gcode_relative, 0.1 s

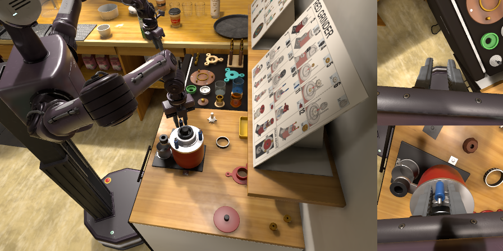R 456 -164 165, 0 0 -100, 100 7 0, 24. L 489 371 196, 15 8 -99, 50 -87 1, 23. Base. Camera 356 -768 856, 14 64 -76, 95 -29 -7

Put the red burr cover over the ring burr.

T1 G91 G1 X-0.5 Y-0.1 Z-0.2
